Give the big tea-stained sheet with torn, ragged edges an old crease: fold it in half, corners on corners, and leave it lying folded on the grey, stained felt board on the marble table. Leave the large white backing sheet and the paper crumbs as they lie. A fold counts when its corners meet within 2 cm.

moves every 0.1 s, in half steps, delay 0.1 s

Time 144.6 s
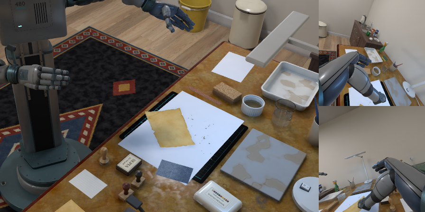C540 R432707540590528532543449426093t515490622i521603619m504605623r487605619l472601598e326644551 L534691601558545432431482430093t515510622i521397619m504395623r487394619l472398598e492700694

hold
Lm500501500
Li498500500m500515501r500508502l500502501
Li496500500m500539494r500536501l501519507
Li495500499m501558477r501558485l504543503
Lm502552465r503562465l509561482
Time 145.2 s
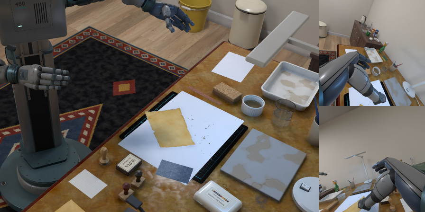C540 R432707540590528532543449426093t515490622i521603619m504605623r487605619l472601598e326644551 L534691601558545432431482430086t515510622i519397619m504421622r487415622l472408603e492700694

Lm502531470r504541461l509550468
Lm501512483r503518471l507528470
Lm501504493r501503489l503508483
Lr500501495
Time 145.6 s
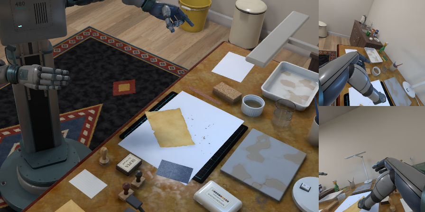C540 R432707540590528532543449426093t515490622i521603619m504605623r487605619l472601598e326644551 L534691601558545432431482430065t515510622i516397619m506463589r491468582l481467575e492700694

L501506493508504496500
L500516482518512491500r500501497l501500498
L499524476526518487500
L497526475527520486500
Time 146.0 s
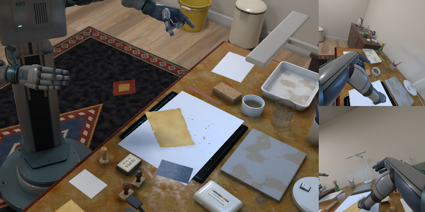C540 R432707540590528532543449426093t515490622i521603619m504605623r487605619l472601598e326644551 L534693599556549433426491433065t515510622i516397619m506464587r491468579l482467571e492699694

L495526475527520486500
L493528474526520487500
L493530474527520489500
L492532475527520489500
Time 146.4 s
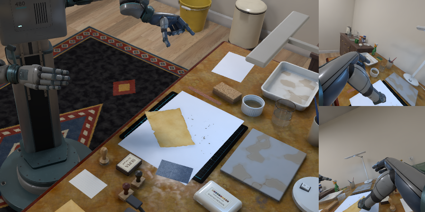C540 R432707540590528532543449426093t515490622i521603619m504605623r487605619l472601598e326644551 L533700593551557436417512445065t515510622i516397619m506464587r491468579l482467570e493698693

L489534476526522487500
L489534476524522489500
L486538476526522490500
L485538477526522490500
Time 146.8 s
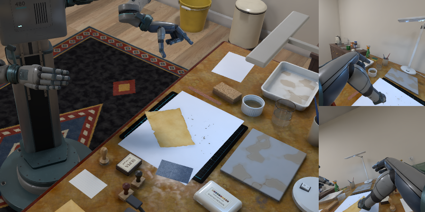C540 R432707540590528532543449426093t515490622i521603619m504605623r487605619l472601598e326644551 L531707588546566440412529463065t515510622i516397619m506464587r491468579l482467570e494696693

L482540478524524489500
L481540479523524491500
L478542482525524492500
L477544481525524492500
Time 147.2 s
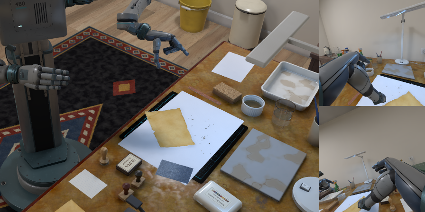C540 R432707540590528532543449426093t515490622i521603619m504605623r487605619l472601598e326644551 L527716583541573446410540486065t515510622i516397619m506464587r491468579l482467570e494695692

L476546483522526492500
L474548484522526492500
L472548487523526493500
L470548489523526493500
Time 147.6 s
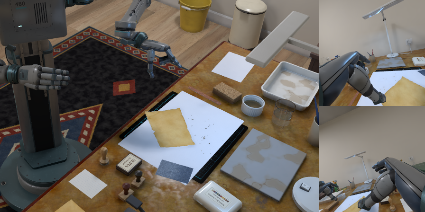C540 R432707540590528532543449426093t515490622i521603619m504605623r487605619l472601598e326644551 L521727580536580453412546511065t515510622i516397619m506464587r491468579l482467570e495694692

L469550490522526492500
L465550492521528494500
L463552495522528495500
L461552497519528495500
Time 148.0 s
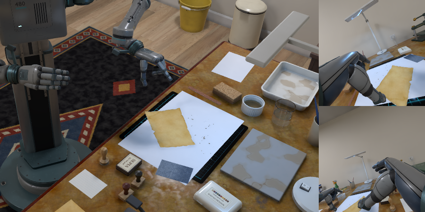C540 R432707540590528532543449426093t515490622i521603619m504605623r487605619l472601598e326644551 L514738578532586460419547536065t515510622i516397619m506464587r491468579l482467570e495693691

L460554498519528495500
L460552501521528496500
L458554504521530496500
L457556506518530497500
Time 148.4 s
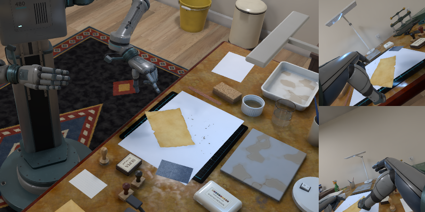C540 R432707540590528532543449426093t515490622i521603619m504605623r487605619l472601598e326644551 L505750578527591468431542559065t515510622i516397619m506464587r491468579l482467570e496692690

L469566503516528500500
L491582498510524503500
L504572498506516505500
L504534501502508504500
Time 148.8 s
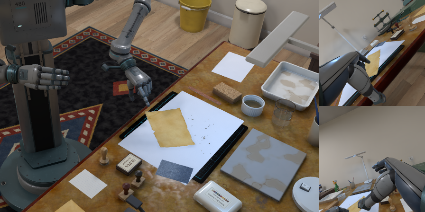C540 R432707540590528532543449426093t515490622i521603619m504605623r487605619l472601598e326644551 L500766579521594473444535575065t515510622i516397619m506464587r491468579l482467570e498691687

hold
hold
hold
hold
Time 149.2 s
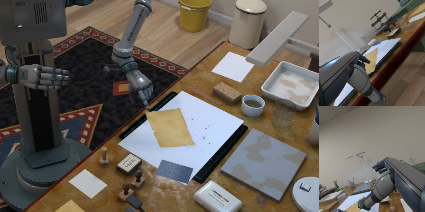C540 R432707541590528532543449426093t515490622i521603619m504605623r487605619l472601598e326644551 L500768579520594472445534576065t515510622i516397619m506464587r491468579l482467570e498691686

L501500498
L501500496
hold
hold
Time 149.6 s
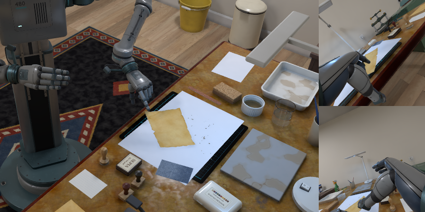C540 R432707540590528532543449426093t515490622i521603619m504605623r487605619l472601598e326644551 L500768579520594472445534576065t515510622i516397619m506464587r491468579l482467570e499691686

L502502501
L503516505
L504532508
L503536505
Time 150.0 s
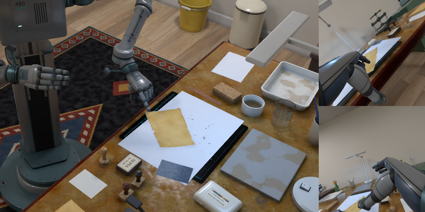C540 R432707540590528532543449426093t515490622i521603619m504605623r487605619l472601598e326644551 L500770579520594472445534576065t515510622i516397619m506464587r491468579l482467570e499691685

L503528503
L502516501
hold
hold
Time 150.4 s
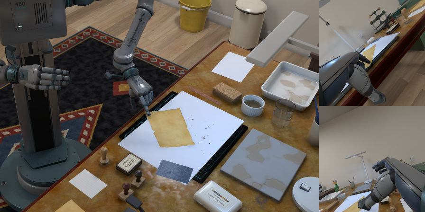C540 R432707540590528532543449426093t515490622i521603619m504605623r487605619l472601598e326644551 L501775580520594472445534576065t515510622i516397619m506464587r491468579l482467570e501691682

hold
hold
hold
L499500502
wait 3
L500502500
hold
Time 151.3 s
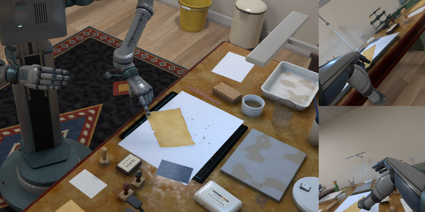C540 R432707540590528532543449426093t515490622i521603619m504605623r487605619l472601598e326644551 L501775580520594472445534576065t515510622i516397619m506464587r491468579l482467570e501691682

L500502500
hold
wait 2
L500502500
hold
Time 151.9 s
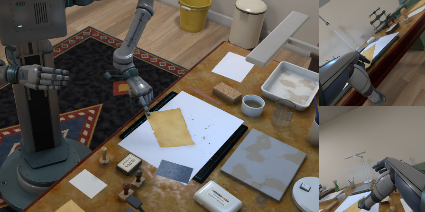C540 R432707540590528532543449426093t515490622i521603619m504605623r487605619l472601598e326644551 L501775580520594472445534576065t515510622i516397619m506464587r491468579l482467570e501691682

hold
hold
L500502500
L500504500
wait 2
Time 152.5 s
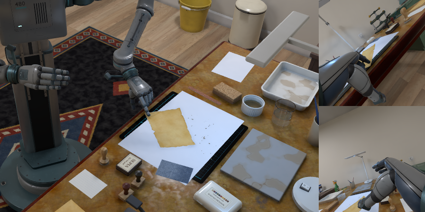C540 R432707540590528532543449426093t515490622i521603619m504605623r487605619l472601598e326644551 L501776580520594472445534576065t515510622i516396618m506464587r491468579l482467570e501691681

hold
L496502499
L491502498
L487502497i500501500
L483500496i500502501
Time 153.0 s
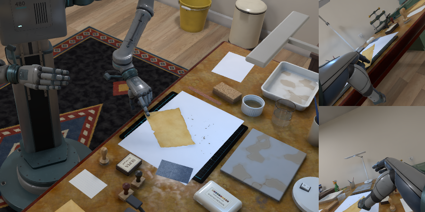C540 R432707540590528532543449426093t515490622i521603619m504605623r487605619l472601598e326644551 L500776580520594472445534576065t515510622i516395618m506464587r491468579l482467570e501691680

L482500490
L481502485i500503501
L481502479
L481502476
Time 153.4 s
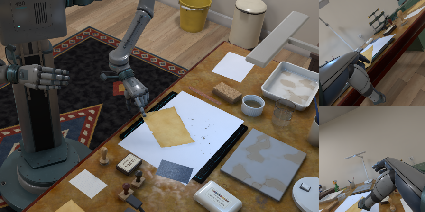C540 R432707541590528532543449426093t515490622i521603619m504605623r487605619l472601598e326644551 L496776578520594472445534576065t515510622i515396618m506464587r491468579l482467570e503690676

L483502476
L485502477
L490502487i501503501
L497502495
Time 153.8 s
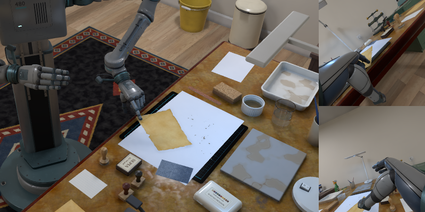C540 R432707540590528532543449426093t515490622i521603619m504605623r487605619l472601598e326644551 L492776573520594472445535576065t515510622i515396618m506464587r491468579l482467570e506689666

hold
hold
L490502487502496501500
L479502475502492501500i501503501
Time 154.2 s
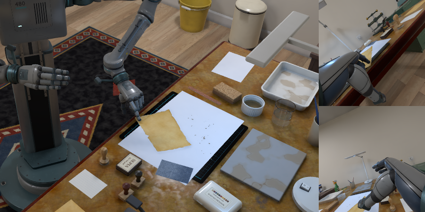C540 R432707541590528532543449426093t515490622i521603619m504605623r487605619l472601598e326644551 L492776572520594472445535576065t515510622i515396618m506464587r491468579l482467570e506689665

L476502470502492501500
L477502471502492501500i501503501
L479502472500490500500i501505501
L479502472500490500500i501506502
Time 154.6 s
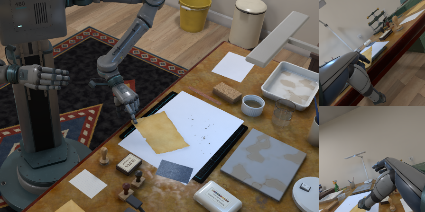C540 R432707540590528532543449426093t515490622i521603619m504605623r487605619l472601598e326644551 L487776566521594473440534573065t515510622i515397618m506464587r491468579l482467570e507688652

L479502472502492501500i501507502
L479504472503492500500i501507502
L476504475503490500500i501508502
L474504478502490501500i502509502
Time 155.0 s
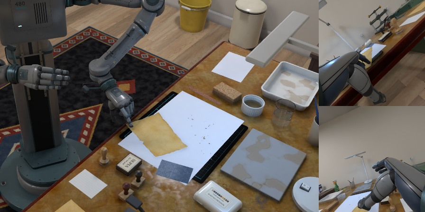C540 R432707541590528532543449426093t515490622i521603619m504605623r487605619l472601598e326644551 L483776560524594474436535568064t515510622i515399619m506464587r491468579l482467570e506688638

L471508482502492501500i502510503
L469512487503492503500i502510503
L465512495503492503500i502510502e483512458
L469510500503492503500e485514467
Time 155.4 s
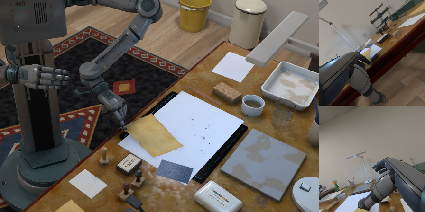C540 R432707541590528532543449426093t515490622i521603619m504605623r487605619l472601598e326644551 L477776557526594476431535563063t515510622i516401620m506464587r491468579l482467570e503689627

L480510502i501510502
L493508502
hold
hold
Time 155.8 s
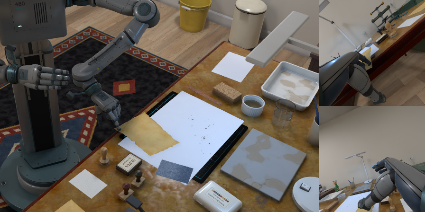C540 R432707541590528532543449426093t515490622i521603619m504605623r487605619l472601598e326644551 L473776556526594477429535560062t515510622i516403620m506464587r491468579l482467570e501690622

hold
L502502501
L502494501
L502488501i500506501
L505480504
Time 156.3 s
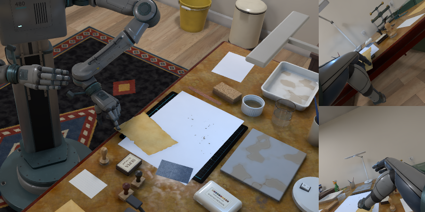C540 R432707540590528532543449426093t515490622i521603619m504605623r487605619l472601598e326644551 L472776557526594477429535561059t515510622i517408621m506464587r491468579l482467570e501690622

L521470512i499492498
L539466522501502498500i499488497
L553476533501504498500i499488497
L561488539498506499500e523498604
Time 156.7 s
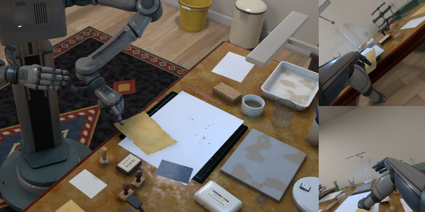C540 R432707540590528532543449426093t515490622i521603619m504605623r487605619l472601598e326644551 L477770559526594478429534562061t515510622i516404620m506464587r491468579l482467570e504686630

L562498541498506499500
L561504542500506500500i500499500
L556512538i500499500
L549518535499504502500
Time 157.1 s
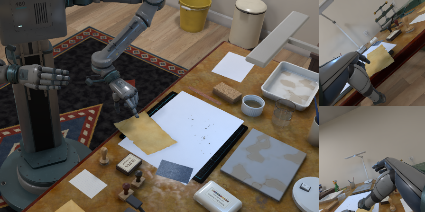C540 R432707540590528532543449426093t515490622i521603619m504605623r487605619l472601598e326644551 L490769568525594477432534565065t515510622i516397618m506464587r491468579l482467570e508686653

L531514523
L511506509
hold
hold
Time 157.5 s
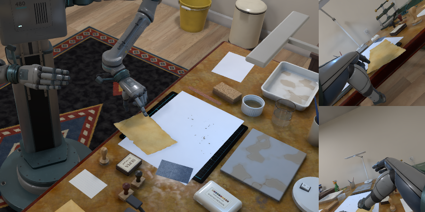C540 R432707541590528532543449426093t515490622i521603619m504605623r487605619l472601598e326644551 L496772573524594476433534566065t515510622i516396618m506464587r491468579l482467570e506687664

L500512500
L500522500
L500522500
L500514500
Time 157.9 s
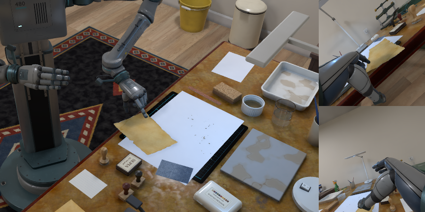C540 R432707541590528532543449426093t515490622i521603619m504605623r487605619l472601598e326644551 L496774573524594476433534566065t515510622i516396618m506464587r491468579l482467570e507688661

L499506502
L495504503
L491502505500498500500
L484502507500496500500i500502501
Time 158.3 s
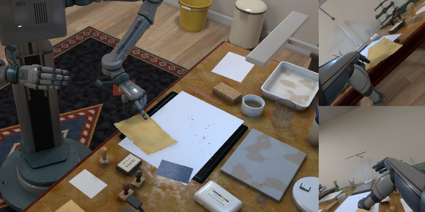C540 R432707540590528532543449426093t515490622i521603619m504605623r487605619l472601598e326644551 L496776573524594476433534566066t515510622i515395618m506464587r491468579l482467570e507688660

L478502508500494500500
L475502508i500503501
L477504507502496501500
L478506508502494501500i500504501
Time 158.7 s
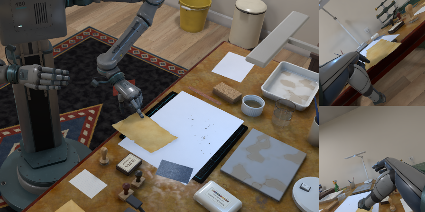C540 R432707540590528532543449426093t515490622i521603619m504605623r487605619l472601598e326644551 L492776575525594476431535563066t515510622i515395618m506464587r491468579l482467570e507688656

L478506508i501505502
L478504508500496500500
L485502506
L493502502
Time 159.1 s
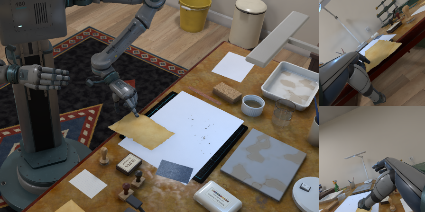C540 R432707540590528532543449426093t515490622i521603619m504605623r487605619l472601598e326644551 L487777577526594477429535561065t515510622i516397619m506464587r491468579l482467570e507688651

hold
Li500501500
hold
hold
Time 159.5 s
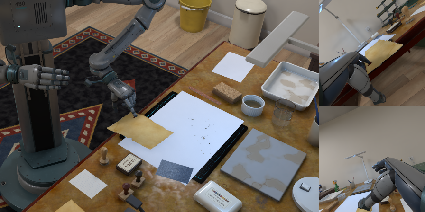C540 R432707540590528532543449426093t515490622i521603619m504605623r487605619l472601598e326644551 L486777577526594477428535561064t515510622i516398619m506464587r491468579l482467570e507688650

L500494500i499500500e500502510
L500488500e500500513
L500484500i500499500e500498516
L498480499i500499500
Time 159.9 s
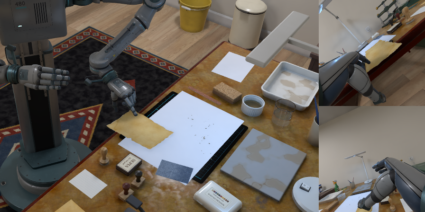C540 R432708540590528532543449426093t515490622i521603619m504605623r487605619l472601598e326644551 L486775577526594477428534561064t515510622i515398619m506464587r491468579l482467570e507688651

L493478499495500493500
L487480497490502487500
L490488497492502491500
hold
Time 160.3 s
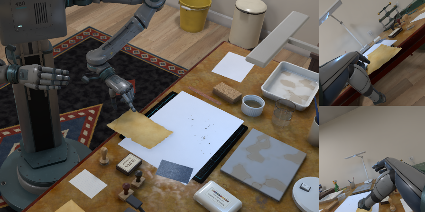C540 R432707540590528532543449426093t515490622i521603619m504605623r487605619l472601598e326644551 L484771576531591473431541560064t515510622i515397619m506464587r491468579l482467570e507688651

hold
hold
hold
L492500494494502492500t500488500i500511503
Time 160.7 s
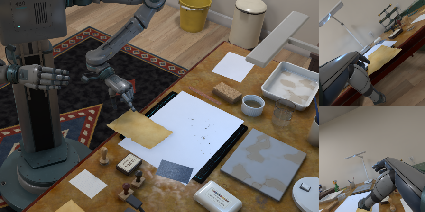C540 R432707540590528532543449426093t515490622i521603619m504605623r487605619l472601598e326644551 L484771576531591473431542560064t515510622i515397619m506464587r491468579l482467570e507688650

L485500490489502486500
L482502488486502483500t500489500i500510503
L482502488484502485500t500489500i500509502
L482504488484502485500t500489500i500509501
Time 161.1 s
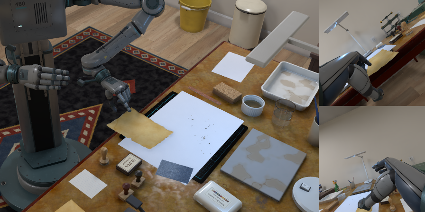C540 R432707540590528532543449426093t515490622i521603619m504605623r487605619l472601598e326644551 L482770574540585464437553557047t515498622i515408622m506464587r491468579l482467570e507690641

L483506486486502483500t500490500i500511501
L483506486486502483500t500493500i500512501e482528449
L483506486484502485500t500495500e480528452
L486506486484502485500t500496500e479530459
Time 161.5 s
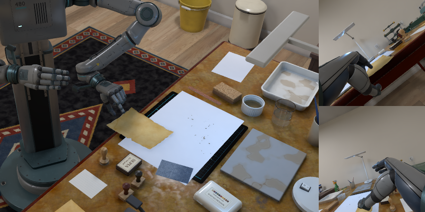C540 R432707540590528532543449426093t515490622i521603619m504605623r487605619l472601598e326644551 L478771571549575454445567551029t515487622i516421623m506464587r491468579l482467570e503695629

L489506486486502486500t500495500i500505500e482536478
L490508487486502486500t500493500e488546498
L493508486484502485500t500500499i500508499r500500499e491552514
L499506489486500483500t501491498i501515498m500501497r500501496l501501497e493554525
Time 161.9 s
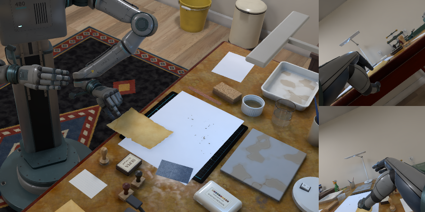C540 R432708540590528532543449426093t515490622i521603619m504605623r487605619l472601598e326644551 L476772567555563446454578544020t515480622i516427623m506464587r491468579l482467570e499703623

L505506491486500486500t500500499i499500500m500499500r500500499l500500501e493548528
L505504494490500490500t500497500i499495500m500500501l500500501
hold
Li500496500
